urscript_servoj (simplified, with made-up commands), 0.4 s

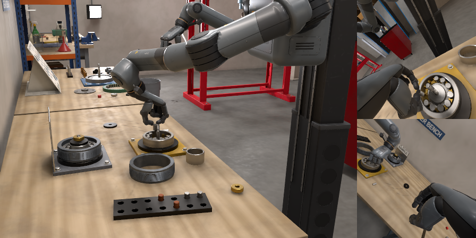R joints -35 48 45 134 79 -79 -15, 356 -467 267, 0 -1 -100, 95 33 0, 17, tips 17 30 124, 25 63 125, 6 63 125, -13 40 67. L joints 66 14 -72 66 105 -83 -97, 467 -84 78, -1 -1 -100, 90 43 -1, 1, tips 17 -32 108, 25 -55 110, 6 -44 68, -13 -41 61. Torso joints 787. Camera 574 1158 492, -15 -94 -30, -99 15 0
right: servoj([-0.6038, 0.8419, 0.7899, 2.3359, 1.3786, -1.3829, -0.2625])
right: rq_move(211)
right: set_thumb([0.017, 0.030, 0.124])
right: set_index([0.025, 0.063, 0.125])
right: set_middle([0.006, 0.063, 0.125])
right: set_ring([-0.013, 0.040, 0.067])
left: servoj([1.1459, 0.2367, -1.2528, 1.1435, 1.8345, -1.4533, -1.6850])
left: rq_move(252)
left: set_thumb([0.017, -0.032, 0.108])
left: set_index([0.025, -0.055, 0.110])
left: set_middle([0.006, -0.044, 0.068])
left: set_ring([-0.013, -0.041, 0.061])
set_torso([0.787])

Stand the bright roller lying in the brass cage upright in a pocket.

right: servoj([-0.6041, 0.8418, 0.7899, 2.3380, 1.3779, -1.3830, -0.2608])
right: set_thumb([0.018, 0.030, 0.124])
left: servoj([1.1235, 0.2697, -1.2463, 1.1869, 1.8281, -1.4262, -1.7009])
left: rq_move(255)
left: set_thumb([0.018, -0.036, 0.107])
left: set_index([0.025, -0.051, 0.107])
